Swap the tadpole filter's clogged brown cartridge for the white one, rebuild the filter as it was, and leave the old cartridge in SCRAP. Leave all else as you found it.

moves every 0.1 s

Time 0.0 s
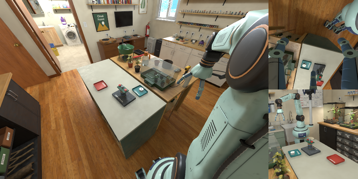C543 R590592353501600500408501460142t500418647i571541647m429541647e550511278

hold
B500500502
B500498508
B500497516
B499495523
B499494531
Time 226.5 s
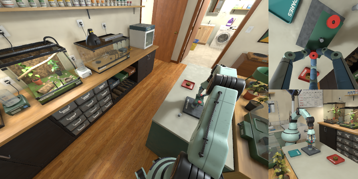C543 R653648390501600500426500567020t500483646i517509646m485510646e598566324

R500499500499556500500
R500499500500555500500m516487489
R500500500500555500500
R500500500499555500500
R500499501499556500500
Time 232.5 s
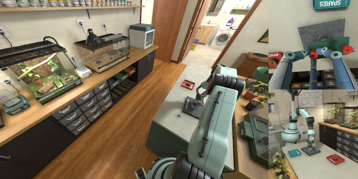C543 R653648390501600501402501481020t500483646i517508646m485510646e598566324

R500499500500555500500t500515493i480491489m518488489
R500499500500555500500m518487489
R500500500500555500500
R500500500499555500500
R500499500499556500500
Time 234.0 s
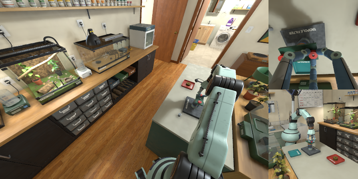C543 R653648390499600499598501520020t500482646i516508645m485509646e599568325

R501500500500556500500
R501500500500556500500
R501500500499556500500
R501500500499555500500
R501500500500555499500
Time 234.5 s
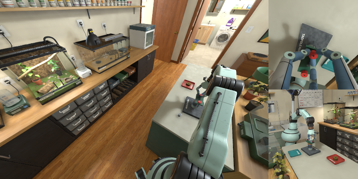C543 R653648390499600500567501425020t500482646i515508645m484509646e599568324

R500500500500556499500
R500500500499556500500
R500500500499556500500
R500500500500555500500
R500500500500552500500t500512495i486494493m514490493
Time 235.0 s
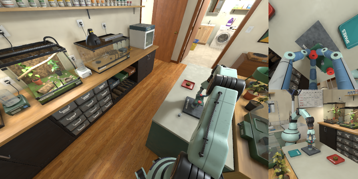C543 R653648390499600501469501405020t500483646i515509645m484509646e599566324

R500500500500534500500t500504498i495498498m505496498
R500500500499511500500t500499500i501500500m499500500
R500500500500481500500t500496500i502501500m497501500
R500500500500457500500t500495500i504502500m496502500
R500500500500447500500
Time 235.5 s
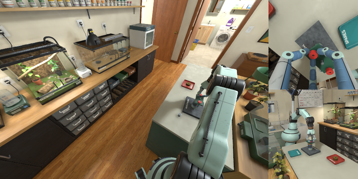C543 R653648390499600500490500400028t500478646i519511646m480510647e599567324

R500500500500445500500t500497500i502501500
R500500500501444500500i501501500m499501500
R500500500501445500500t500499500i501501500
R500500500501445500500m499501500
R500500500500444500500t500499500i501501501
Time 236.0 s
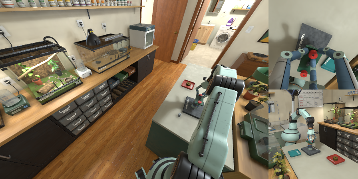C543 R653648390499600500581501442032t500476646i521512646m479512647e599567324

R500500500500445500500
R500500501500445500500
R500500500500445500500
R500500500500444501500
R500500500500444501500
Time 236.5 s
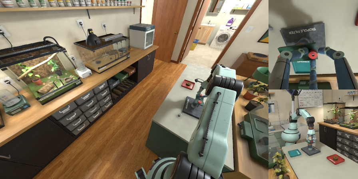C543 R653648390500600499591501541034t500475646i521512647m478512647e599568325

R500500500501445500500
R500500500501444500500
R500500500500444500500
R500500500500444500500
R500500500500445500500
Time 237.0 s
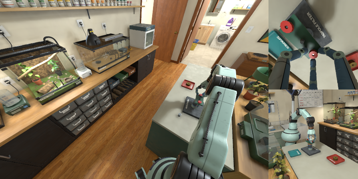C543 R653648390501600499509501600034t500475646i521512647m478512647e598567324

R500500500500445500500
R500500500500445500500
R500500500501445500500
R500500500501445500500
R500500500500444500500
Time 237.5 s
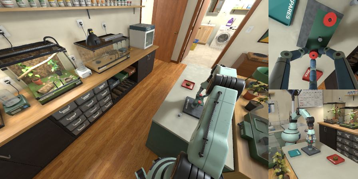C543 R653648390501600501419500558034t500475646i521512647m478512647e598566324

R500500500500444500500
R500500500500445500500
R500500500500445500500
R500500500501445500500
R500500500501448500500t500504500i495497500m505498500
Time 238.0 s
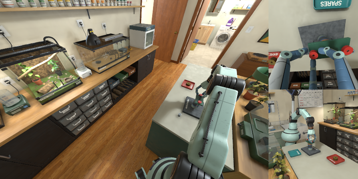C543 R653648390500600501408501460034t500475646i521512647m478512647e598566324

R500500500500465500500
R500500500500485500500t500504501i495497500m505497500
R500500500500496500500t500504501i495497500m505497500
Rt500505500i499499499m501499499
Rt500506499m501500499
Rt500504498i493496497m506497497
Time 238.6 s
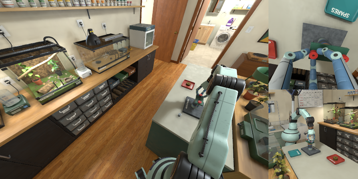C543 R653648390500600501420501440024t500482647i517510647m482510647e598566324

R500500500500504500500t500509495i485491493m515492493
R500500500500523500500t500515492i478487488m522487488
R500500500500544500500t500516492i477487487m523487487
R500499500500553500500i477489487m521487488
R500499500500555500500
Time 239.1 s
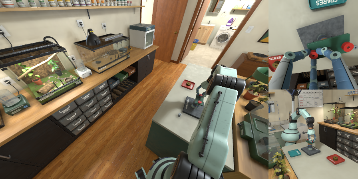C543 R653648390500600501400501490020t500483646i517508647m485510646e598566324

R500500500499555500500i477491487m519486488
R500500500499555500500i476491487
R500499500500555500500
R500499500500556500500
R500500500499556500500
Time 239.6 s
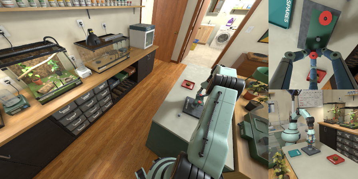C543 R653648390501600500441500581020t500483646i516508647m485510646e598566324

R500500501499556500500
R500500500500555500500
R500500500500555500500
R501500500499555500500
R501500501499555500500
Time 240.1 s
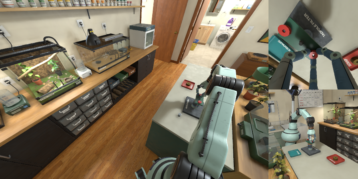C543 R653648390500600499540501591020t500483646i516508647m485509646e599567325

R501500501500555500500
R501500500500556499500i476492487m519487488
R501500500500556500500
R501500500500555500500
R501500500499555500500
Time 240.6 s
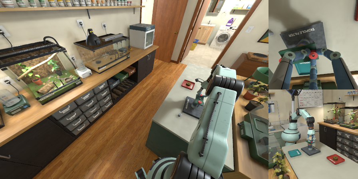C543 R653648390499600499599501511019t500482646i516508647m485509646e599568325

R501500500499555500500
R501500500500555500500
R501500500500555499500
R501500500500556500500
R501500500500552500500
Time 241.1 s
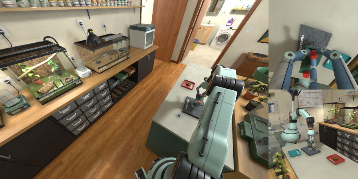C543 R653648390499600500560501420019t500483646i516507647m485510646e599567324

R501500500500533500500i475494487m518485488
hold
R501500500500502500500i474496487m517482488
hold
Rt500512494i482494491m513486491
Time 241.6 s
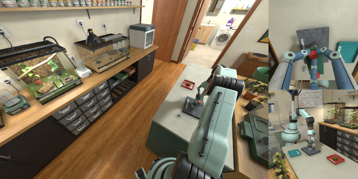C543 R653648390499600501535501406019t500483646i516507646m486511647e599567324

Rt500504498i493499497m505495497
Rt500499500i501500500m500501500
Rt500497500i503502500m498502500
Rt500495500i504503500m496502500
Rt500493500i505506500m493501500
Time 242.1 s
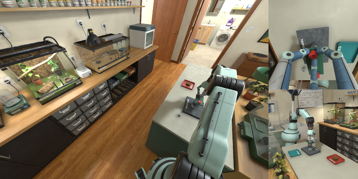C543 R653648390499600501535501406028t500478647i520508647m483513647e599567324

Rt500495500
Ri502503500m496500500
R500498500m499499500
R500492500i499501500
R499485499t500499500i500501500m499500500
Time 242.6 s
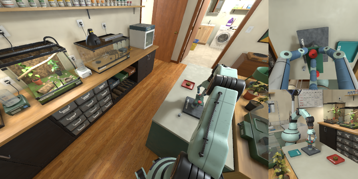C543 R653646390499600501535501406035t500474647i522512647m478513647e599567324

R495481497500499500500
R489481493500497500500
R478486485499494500500
R466493478499490500500
R459500473500485500500
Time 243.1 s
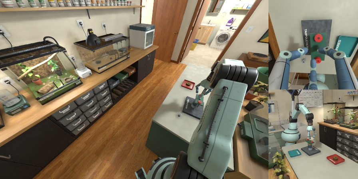C543 R641639383499600500546501411037t500473647i523513647m477513647e591551319

R457506472500482500500
R458511471500481500500
R459515472499480501500
R461519473499480501500
R462523475500480500500
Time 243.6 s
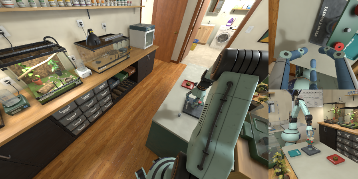C543 R619647368500600500575501434037t500473647i523513647m477513647e577534312

R464528476500480500500
R467532478499481501500
R474537482499484501500
R481538488500487500500
R489532493500491500500
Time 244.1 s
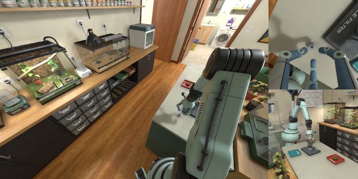C543 R604666358500600500592500460037t500473647i523513647m477513647e573534313

R495523497500495500500
R499512499
R500503500500499500500
hold
hold
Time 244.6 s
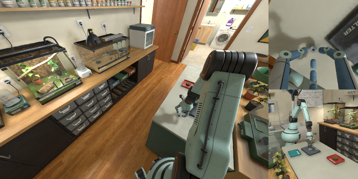C543 R603670358500600499593500464037t500473647i523513647m477513647e574537316

R500507501
R500514501
R500515501
R500513500
R500507500
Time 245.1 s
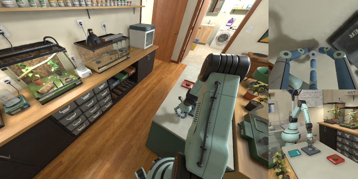C543 R603677358500600499593500463037t500473647i523513647m477513647e575541319

hold
hold
Rt500505500i495497500m505497500
hold
Rt500505500m505497500
Rt500505500i495497500m505497500
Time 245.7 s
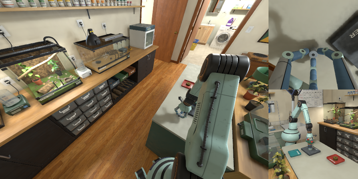C543 R603677358500600500593500464026t500479647i518510647m482511647e575541320

Rt500505500i495497500m505497500
Rt500505500i495497500m505497500
Rt500502499i496498498m504498498
R500501500t500507496i490494494m510494494
Rt500512493i484491490m516491490
Rt500513493i483490490m517490490
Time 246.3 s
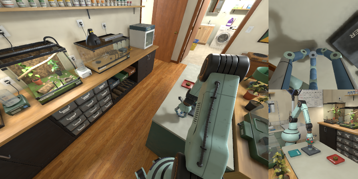C543 R603677358500600499593500463020t500481646i516509647m485509647e575541320

Rt500513494m516491491
Rt500508497i489494494m511494494
hold
hold
R500492500t500509496
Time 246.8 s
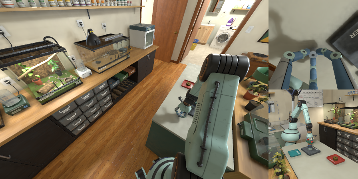C543 R603677358500600499593500464020t500481646i516509646m485509646e575541320

R501482501
R505470503500501500500
R510461505500502500500
R517458509500503501500
R524458513500504501500i488493494m512493494
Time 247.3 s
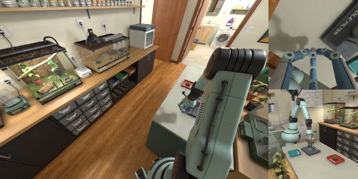C543 R608660361499600500592501461020t500481646i516509646m485509646e573533313

R530462516500505500500t500511496i486492493m514492493
R533465517500505500500t500509496i488493494m511494494
R535470518499505500500t500510495i487493493m513493493
R537473520500505500500t500509496i488493494m512493494
R540477522500505500500t500511496i486492493m514492493
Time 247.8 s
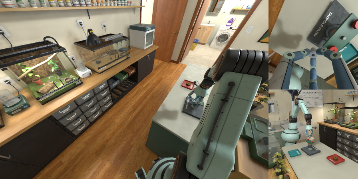C543 R626641370499600500588501452020t500482646i516509646m485509646e579535311

R542481522500505499500t500509496i488493494m512493494
R539488521500504499500t500511496i486492493m513492493
R535495518500504500500t500512494i484491491m515491491
R524504513t500513494m516491491
R513510507501501499500
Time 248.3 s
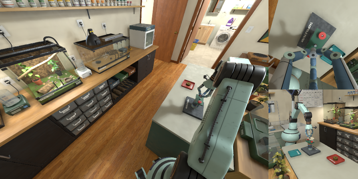C543 R645636380498600499584501446020t500482646i516509646m485509646e591549317

R505507503501501499500t500510495i486492492m513492493
Rt500508496i488493494m511493494
hold
hold
R499504500t500509496
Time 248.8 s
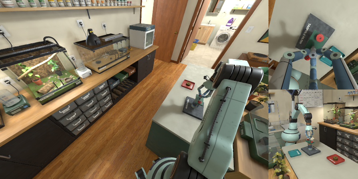C543 R647638380499600500584501445020t500481646i516508646m485509646e592550318

R499507500
R499508500
R500508500
R500508500
R500507500
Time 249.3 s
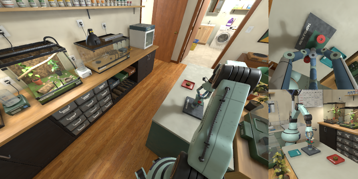C543 R646643380499600500584501445020t500481646i516508646m485509646e593551318

R500505500t500510496
Rt500509496i489493494m511494495
hold
hold
R500504501t500515492i481489488m519489489
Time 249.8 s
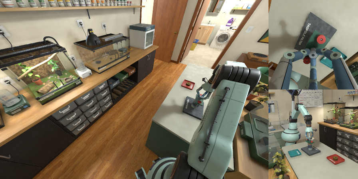C543 R646643380499600500584501445020t500481646i516508646m485509646e593551319

R500507501t500523487i472484479m528484480
R500509500t500525486i470483478m530483478
R500512500t500527484i467481474m534480473
R500514501t500530481i465479470m537479469
R500517501t500532478i461478464m540477463
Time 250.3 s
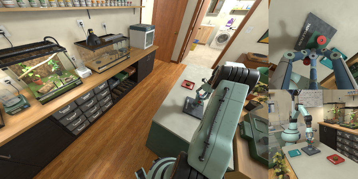C543 R647645381500600500584501445018t500483645i514508645m485509646e594552320

R500517500
Ri462478465m539477464
R501516501
hold
hold
R501511501
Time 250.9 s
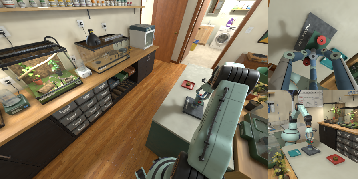C543 R647645381500600500584500445018t500484644i514508645m485509645e594552320

R500506501
R500502501
R500498500
R501498500
hold
R500498501
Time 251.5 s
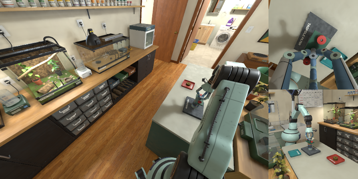C543 R646644380499600500584501445018t500483645i514508645m485509646e593552319

hold
Rt500525485i469482476m532481475
Rt500509496i488493494m512493494
Rt500499500i501500500m499500500
Rt500497500i502501500m498501500
Rt500495500i504502500m497502500
Rt500493500i506503500m495503499
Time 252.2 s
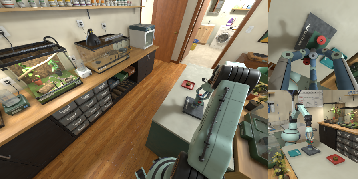C543 R646644380499600500584501445026t500479645i517510646m481511646e593552319

Rt500494501i506503501m495503500
hold
R500499499m499501501
R500493499i501501500
R500485499t500493500i506504500m495503500
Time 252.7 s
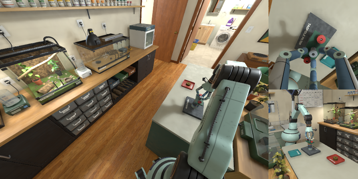C543 R646642380499600500584501445037t500474646i522513646m477514647e593551318

R499475498t500481501i516510500m484509500
R496466495t500479500i518511500m482510499
R490462488t500485500i514508500m486508500
R485461481
R482465477
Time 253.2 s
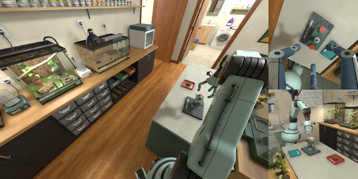C543 R641623374499600500584501445079t500452646i541524647m459524647e587540312

R482472476
R485480481
R490487487
R495494494
hold
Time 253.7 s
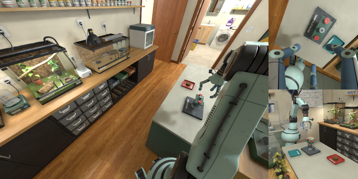C543 R636615367499600500584501445080t500452646i541524647m459524647e580530304

hold
hold
hold
hold
hold
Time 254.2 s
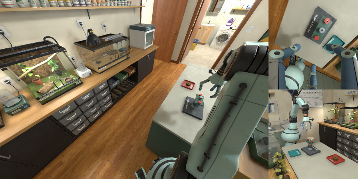C543 R636615367499600500584501445080t500452646i541524647m459524647e580530304

hold
hold
hold
hold
hold
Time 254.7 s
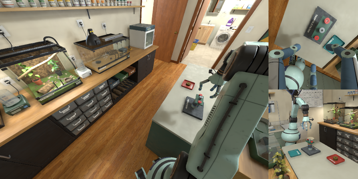C543 R636615367499600500584501445080t500452646i541524647m459524647e580530304

done
